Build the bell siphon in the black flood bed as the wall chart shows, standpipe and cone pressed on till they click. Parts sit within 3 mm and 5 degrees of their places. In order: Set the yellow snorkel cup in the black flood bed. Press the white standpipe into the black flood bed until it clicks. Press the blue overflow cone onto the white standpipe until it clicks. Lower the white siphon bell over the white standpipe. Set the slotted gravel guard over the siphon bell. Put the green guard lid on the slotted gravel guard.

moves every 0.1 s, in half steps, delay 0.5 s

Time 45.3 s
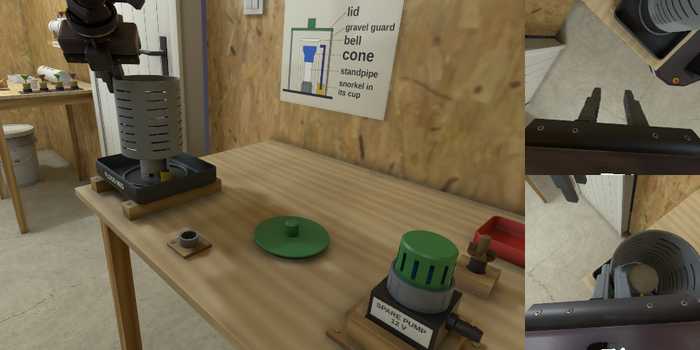C522 R432528410489577563599500516005e496449322 L413525446500600500482500402034e345437419

R501510496
hold
hold
R501500496500500500515
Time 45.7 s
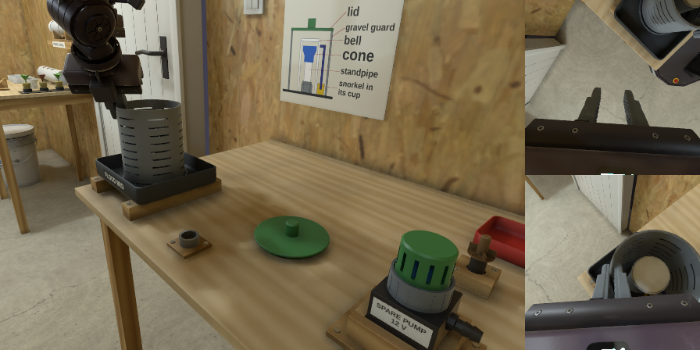C522 R432539410489577563599500517005e496456325 L413525446500600500482500402034e345437419

hold
hold
hold
hold
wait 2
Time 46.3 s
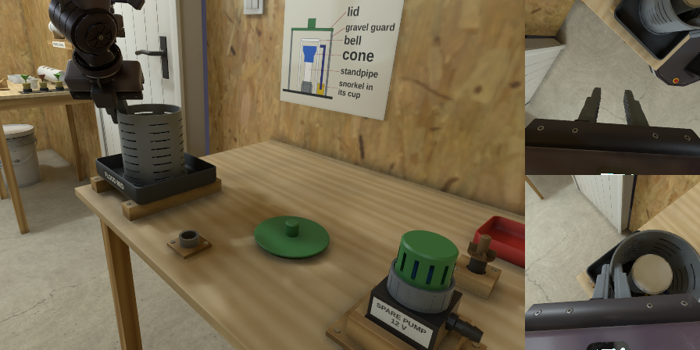C522 R432541410489577563599500517005e496457325 L413525446500600500482500402034e345437419

hold
R502478480
R505454464
R513432458e520458459
R523426456498500500528e520454453
R551468457492500498500e528478444
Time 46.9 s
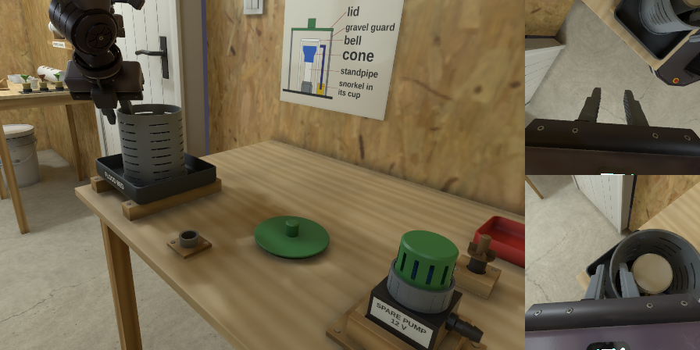C522 R432541410490577563599500517020e496457325 L413525445500600500482500402034e345437419

R580520457484500499500e532502441
R595546456478500498500e529510447
R597548456475500495500e521506457
R593546454473500494500e515508466
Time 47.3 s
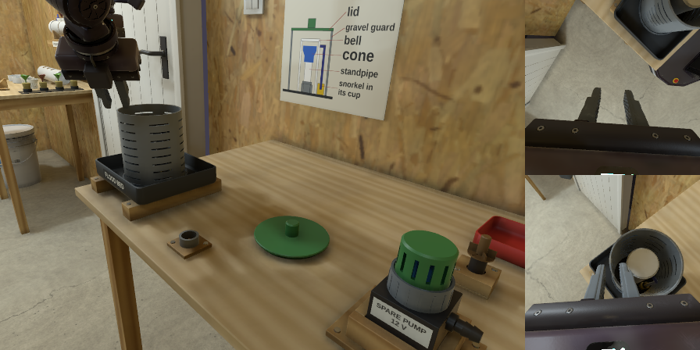C522 R435530403490577563599500517020e499451320 L413525445500600500482500402034e345437419

R591544453474500497500e512508470
R591546453474500497500e508506479
R593544454473500494500e504504491
R593544454473500494500e503508496
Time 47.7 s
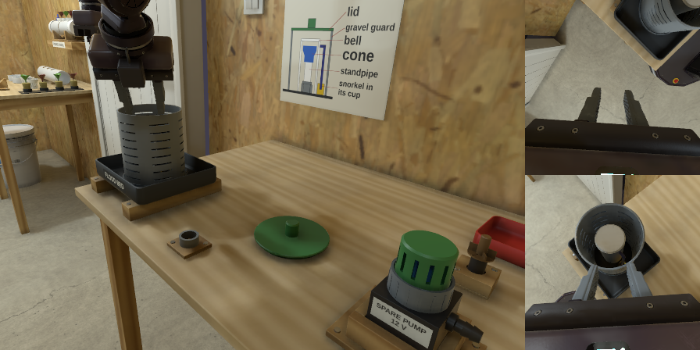C522 R450532395491583555599500517042e506449307 L413525445500600500482500402034e345437419

R595544454473502494500e499504506
R593544454473502494500
R591542455475500495500
R591542455476500495500
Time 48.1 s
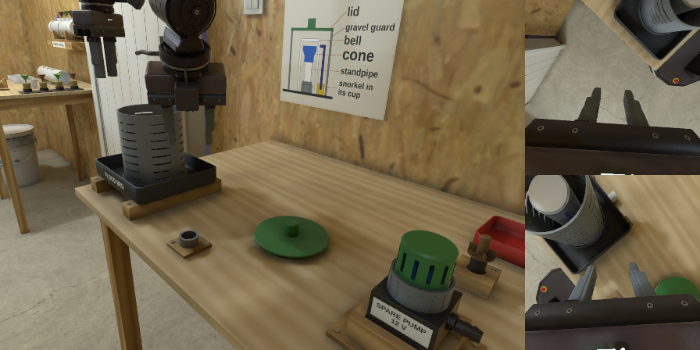C522 R473544384494594534599500517048e509450299 L413525445500600500482500402034e345437419

R586540458480500496500e501530515
R570532465486500497500
R550522475
R525510487498500498500
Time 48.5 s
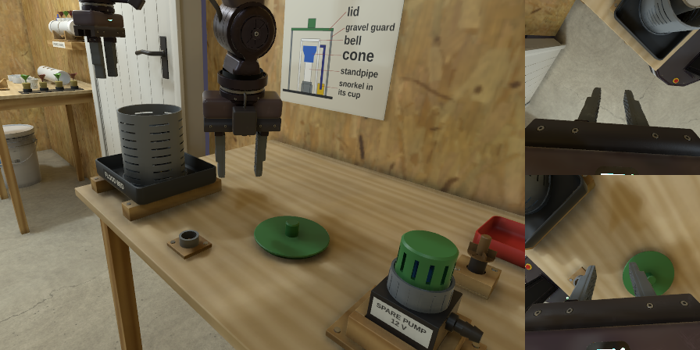C522 R495554375498599514599500517048e509451299 L413525445500600500482500402034e345438419

hold
hold
hold
hold
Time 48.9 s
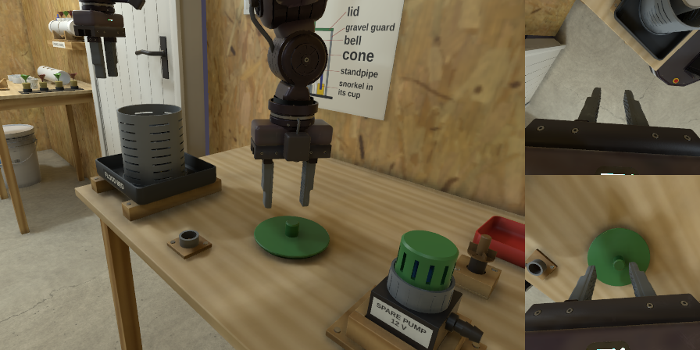C522 R512563367499600501599500517048e509456301 L413525445500600500482500402034e345437419

hold
hold
R498500500
hold
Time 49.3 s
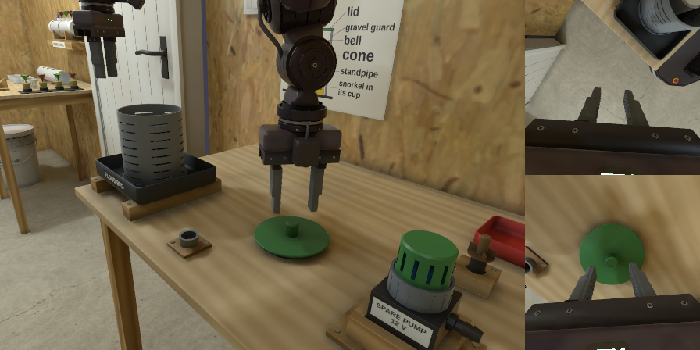C522 R514564366500600500599500517048e510457300 L413525445500600500482500402034e345437419

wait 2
R498514498500500500488
R499530496
R499536496
R498534498
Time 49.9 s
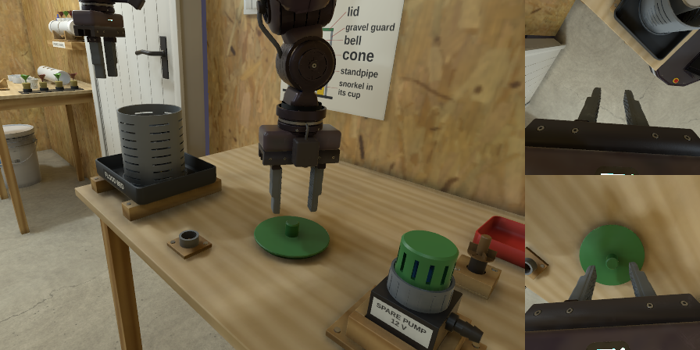C522 R514564366500600500599500517048e510457301 L413525445500600500482500402034e345437419

R498526498
R500514498500500500464
R500506500
R498502500
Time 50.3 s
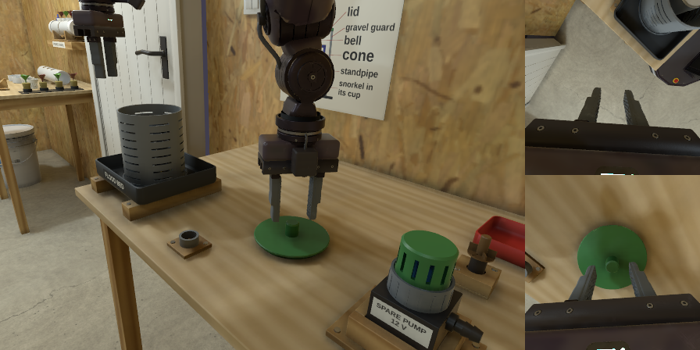C522 R514567366500600500599500517048e510459302 L413525445500600500482500402034e345437419

hold
R498502498
hold
hold
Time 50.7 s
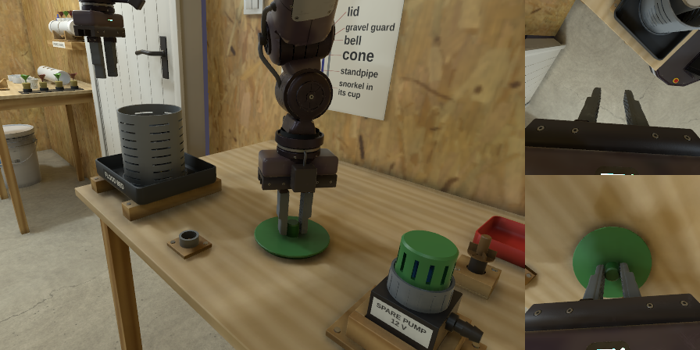C522 R514573366500600500599500517021e509463303 L413525445500600500482500402034e345437419

R498478498
R498452498
R498422500e497456493
R491406502
R482400509
R470406516
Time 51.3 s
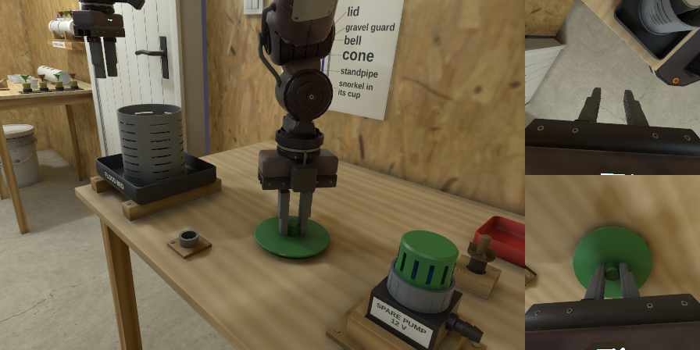C522 R514573366500600500599500517020e509463303 L413525445500600500482500402034e345437419

R456416528
R441428537
R430444543e474472546
R425458548e470478555
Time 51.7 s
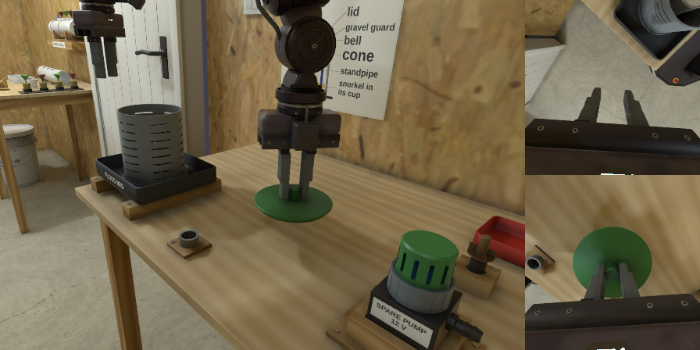C522 R513556367500600500599499517020e509454300 L413525445500600500482500402034e345437419

R420468551e463478562
R418474553e454474564
R418476553e455484562
R418478551e455494562
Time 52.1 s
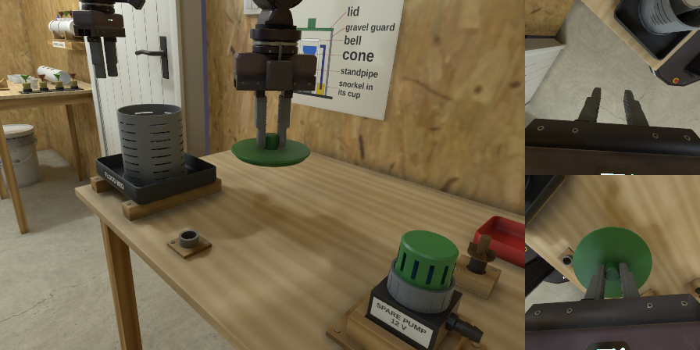C522 R502538374500600500599500517020e507446302 L413525445500600500482500402034e345437419

R418478551e445488560
R418478553e435482558
R420476551e434486556
R420476551
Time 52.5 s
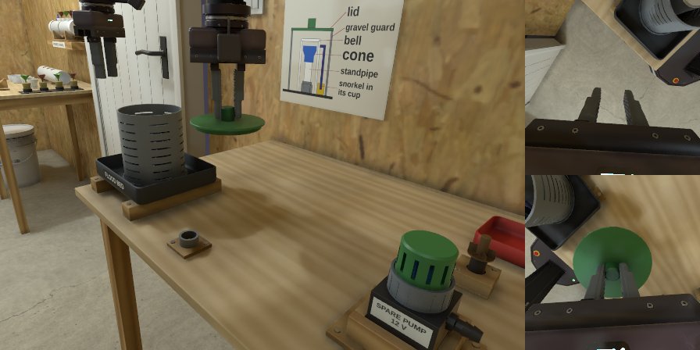C522 R484531386501600500599500517020e499440314 L413525445500600500482500402034e345437419

R420482551
R425492546
R449510530
R475528511
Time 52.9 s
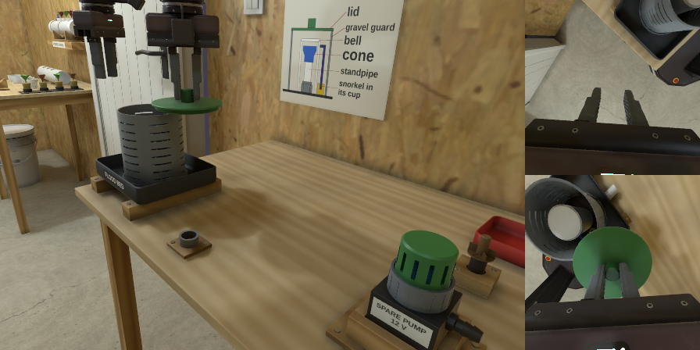C522 R465527398500600500599500517020e486436327 L413525446500600500482500402034e345438419

R494522501
hold
hold
hold
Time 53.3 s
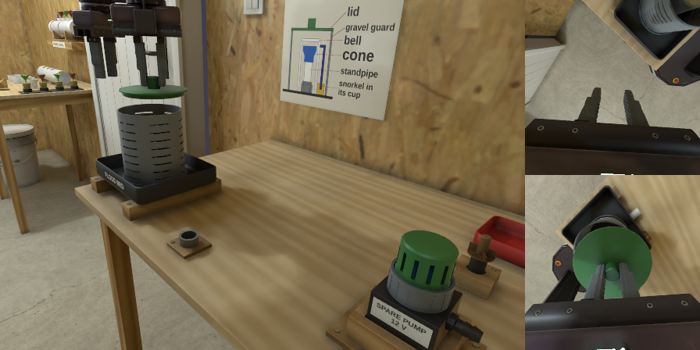C522 R448524409500600500599500517020e472437338 L413525446500600500482500402034e345437419

hold
hold
R503498495
hold
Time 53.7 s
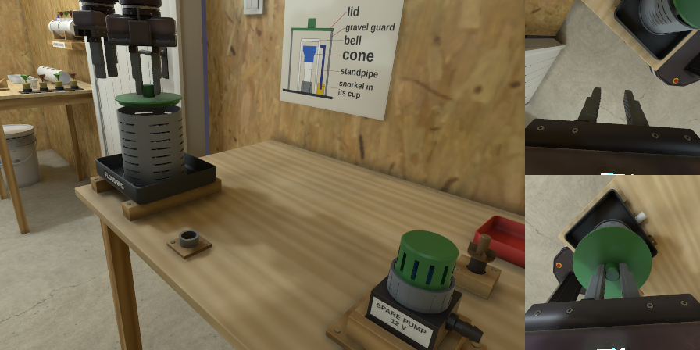C522 R447528410500600500599500517020e469440340 L413525445500600500482500402034e346437419

hold
hold
hold
R499508496
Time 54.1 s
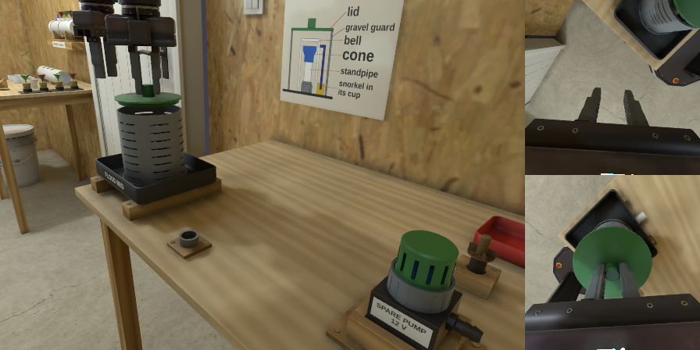C522 R447528410500600500599500517020e469440340 L413525446500600500482500402034e345437419

R499516494
R499516494
R501512496
R501512496
R501512496
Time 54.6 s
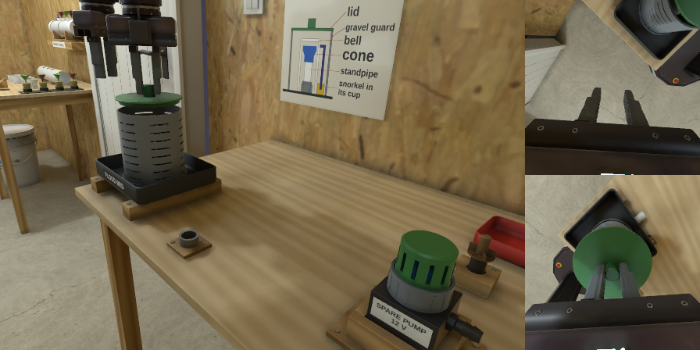C522 R447528410500600500599500517020e470440340 L413525446500600500482500402034e345437419

hold
R498500498
hold
hold
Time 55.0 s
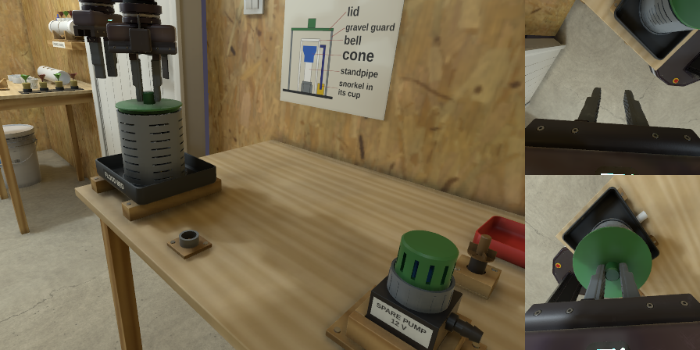C522 R447531410500600500599500517020e470441341 L413525446500600500482500402034e345437419

R501500496500500500516
hold
hold
hold
R499496496
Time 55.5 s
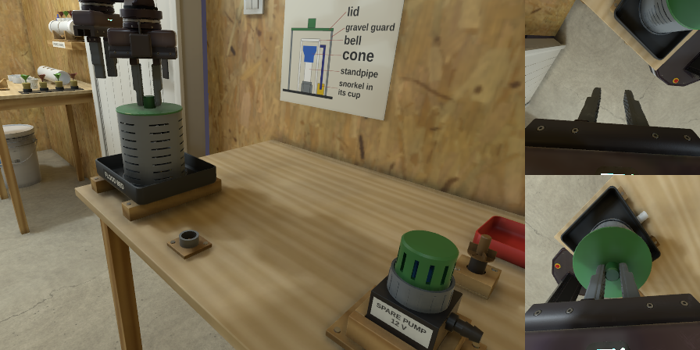C522 R447533410500600500599500517020e470442341 L413525445500600500482500402034e345437419

R499478496
R503456496e491476494
R516438493e495464487
R531432488e498456479
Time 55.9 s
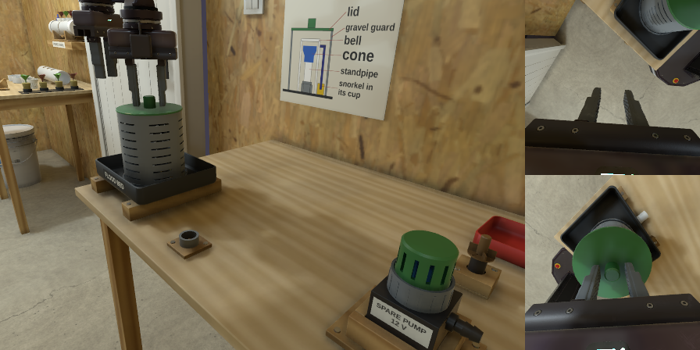C522 R447533410500600500599500517036e470443341 L413525446500600500482500402034e345437419

R555450480e509460473
R578470477e524476470
R587482475e532488472
R582484476e528494475
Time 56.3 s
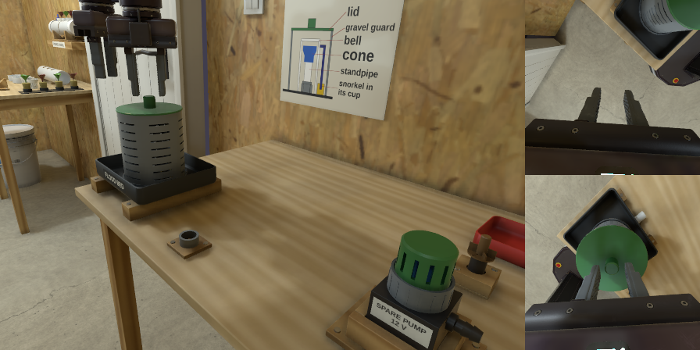C522 R447527410500600500599500517036e470440340 L413525446500600500482500402034e345437419

R563488480e518496483
R540490486
R518494491
R505498495
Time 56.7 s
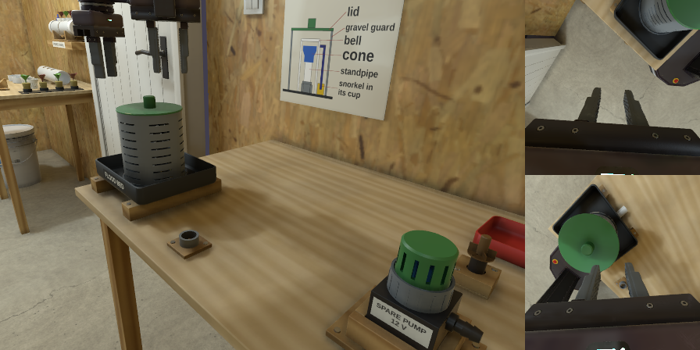C522 R461517406500600500599500517036e473431334 L413525445500600500482500402034e345437419

hold
hold
hold
hold
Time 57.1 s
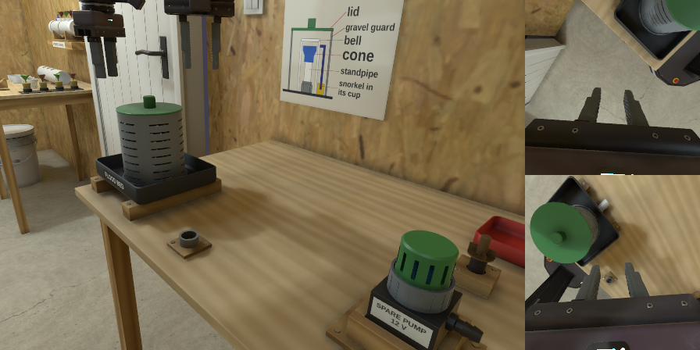C522 R474515403500600500599500517036e479429328 L413525445500600500482500402034e345437419

hold
hold
hold
hold
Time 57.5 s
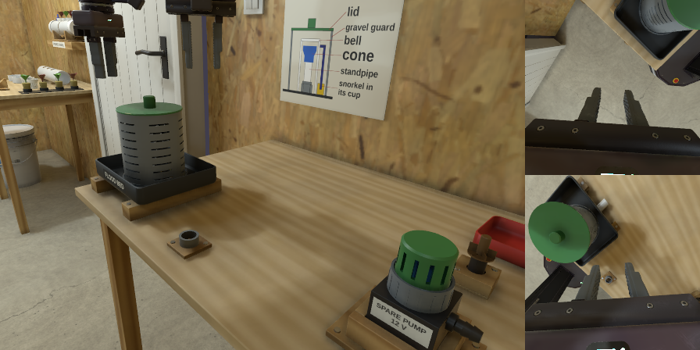C522 R474515403500600500599500517036e479429328 L413525446500600500482500402034e345437419

hold
hold
hold
hold
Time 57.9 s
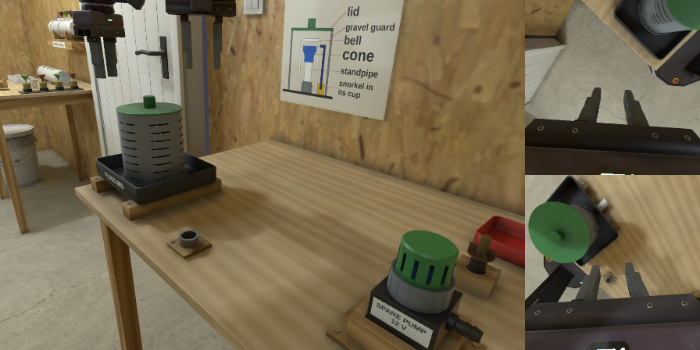C522 R474515403500600500599500517036e479429328 L413525446500600500482500402034e345437419

done
